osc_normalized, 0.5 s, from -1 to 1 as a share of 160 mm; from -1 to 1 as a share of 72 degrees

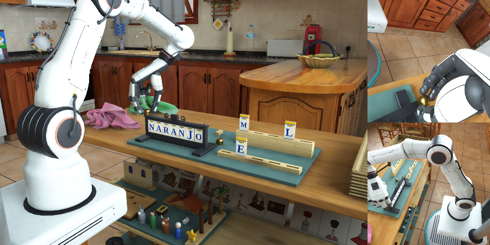R 544 122 131, 0 0 -100, -63 78 0, 19, tips 21 45 177, 34 85 178, 9 84 179, -14 57 94, -30 55 84. Camera -351 -650 425, 79 54 -29, 56 -83 -1

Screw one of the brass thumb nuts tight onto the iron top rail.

[0.000, 0.000, 0.000, 0.000, 0.000, 0.000, 0.97, 0.006, 0.054, -0.013, -0.003, -0.031, -0.006, 0.000, 0.001, -0.009, 0.000, 0.000, -0.018, 0.004, 0.008, -0.017]
